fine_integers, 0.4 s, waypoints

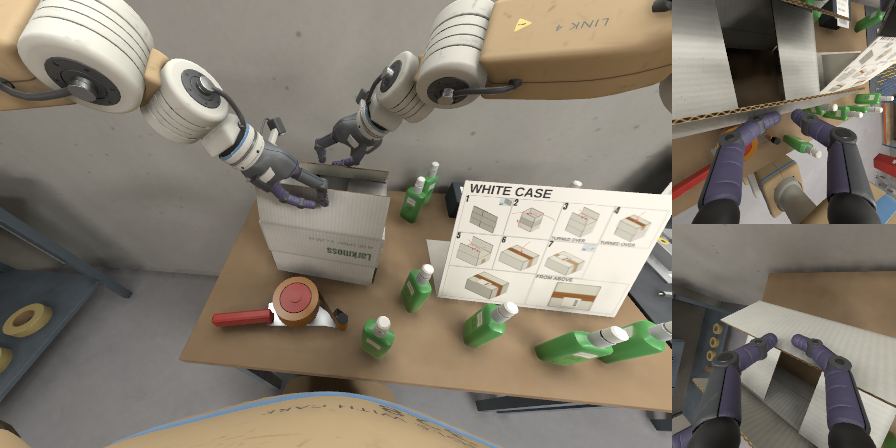R 540 51 281, 41 51 -75, 20 -86 -47, 16, tips 0 -16 146, 0 17 147. L 406 67 275, 23 -54 -81, -20 -84 50, 11, tips 0 17 146, 0 -11 144. Base. Head 4 48. Camera 96 6 565, 66 5 -75, 7 -100 0
53993,5085,28082,-25317,-1164,-6274,1586,0,-1592,14616,0,1655,14725,40580,6688,27507,25553,-1688,3805,1104,0,1651,14605,0,-1113,14421,0,0,0,702,8393

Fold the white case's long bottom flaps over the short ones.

50905,5316,24106,-25446,-1054,-5551,1595,0,-1618,14624,0,1577,14699,43697,6533,24076,25535,-1627,3911,1922,0,1726,14613,0,-1984,14780,8,21,-1,708,8387
